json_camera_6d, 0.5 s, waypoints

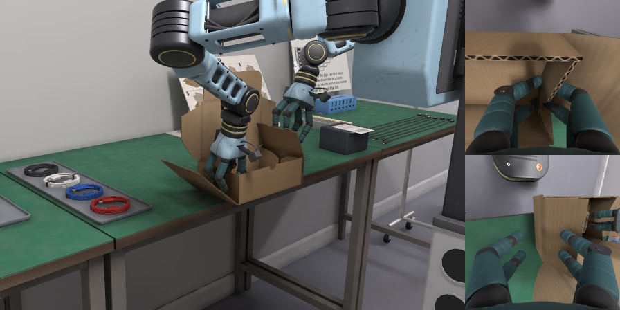R 149 -59 1348, -31 95 -1, -65 -22 -72, 54, tips 18 -36 131, 19 34 131, -19 34 131, -19 -36 131. L -24 69 1216, -19 89 43, -72 17 -67, 0, tips 17 6 129, 19 -7 129, -19 -7 128, -19 7 127. Base. Camera 426, 3 -96 -27
{"right": {"position": [0.149, -0.059, 1.348], "rotation": [0.692, 0.213, -0.690, -0.654, -0.220, -0.724], "gripper": 0.054, "thumb": [0.018, -0.036, 0.131], "index": [0.019, 0.034, 0.131], "middle": [-0.019, 0.034, 0.131], "ring": [-0.019, -0.036, 0.131]}, "left": {"position": [-0.024, 0.069, 1.216], "rotation": [0.670, 0.431, -0.604, -0.718, 0.173, -0.674], "gripper": 0.000, "thumb": [0.017, 0.006, 0.129], "index": [0.019, -0.007, 0.129], "middle": [-0.019, -0.007, 0.128], "ring": [-0.019, 0.007, 0.127]}, "base": [0.000, 0.000, 0.000]}

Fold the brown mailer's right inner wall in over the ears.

{"right": {"position": [0.139, -0.024, 1.350], "rotation": [0.692, 0.217, -0.689, -0.713, 0.051, -0.700], "gripper": 0.022, "thumb": [0.018, -0.020, 0.128], "index": [0.019, 0.012, 0.126], "middle": [-0.019, 0.012, 0.126], "ring": [-0.019, -0.014, 0.126]}, "left": {"position": [-0.025, 0.066, 1.214], "rotation": [0.665, 0.452, -0.595, -0.719, 0.170, -0.674], "gripper": 0.000, "thumb": [0.019, -0.006, 0.123], "index": [0.019, 0.012, 0.119], "middle": [-0.019, 0.007, 0.121], "ring": [-0.019, -0.009, 0.120]}, "base": [0.000, 0.000, 0.000]}
